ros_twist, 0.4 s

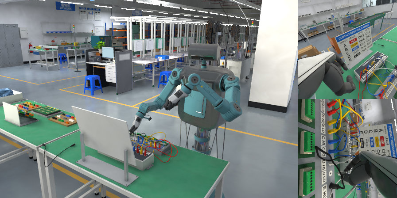R 527 -263 88, 42 -38 -82, 71 70 4, 0, tips 16 37 123, 16 58 125, 7 45 63. L 520 131 383, -12 -45 -89, -99 -2 14, 11, tips 17 -29 106, 17 -65 108, 6 -43 74. Base. Camera 1469 1046 832, -62 -73 -28, -76 65 1

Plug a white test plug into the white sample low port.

right_twist: {linear: {x: -0.018, y: -0.004, z: -0.020}, angular: {x: 0.02, y: 0.00, z: -0.10}}
right_gripper: {position: 0.000}
right_thumb: {thumb_x: 0.000, thumb_y: 0.000, thumb_z: 0.000}
right_index: {index_x: 0.000, index_y: 0.000, index_z: 0.000}
right_middle: {middle_x: 0.000, middle_y: 0.000, middle_z: 0.000}
left_twist: {linear: {x: 0.000, y: 0.000, z: 0.000}, angular: {x: 0.00, y: 0.00, z: 0.00}}
left_gripper: {position: 0.011}
left_thumb: {thumb_x: 0.000, thumb_y: 0.000, thumb_z: 0.000}
left_index: {index_x: 0.000, index_y: 0.000, index_z: 0.000}
left_middle: {middle_x: 0.000, middle_y: 0.000, middle_z: 0.000}
cmd_vel: {linear: {x: 0.000, y: 0.000}, angular: {z: 0.000}}
